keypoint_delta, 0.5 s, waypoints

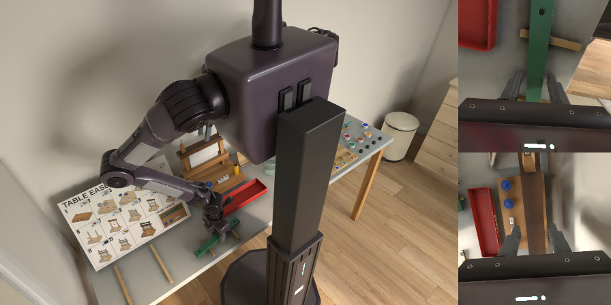R -164 775 1004, -21 97 -15, -57 0 82, 46. L -112 1015 649, 0 100 0, 69 0 -73, 42. Base. Camera 1797, -4 66 75, 100 7 0

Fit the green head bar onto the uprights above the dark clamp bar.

R500500500500500500500500500 L500500500470501530528501469 B500500500
